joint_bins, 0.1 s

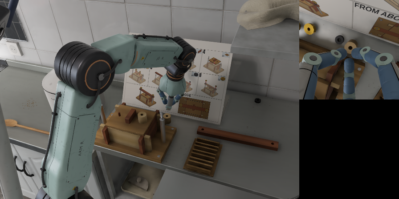R joints 3 8 96 18 64 76, 467 42 91, 4 26 -96, 6 -96 -26, 10, tips 0 -13 146, 11 7 146, -11 6 146. Torso joints 123. Base. Camera -167 -479 774, 56 54 -63, 64 -76 -9

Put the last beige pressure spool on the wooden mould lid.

130 131 128 133 131 122 13 128 128 128 127 127 128 129 128 127 128 128 128 128
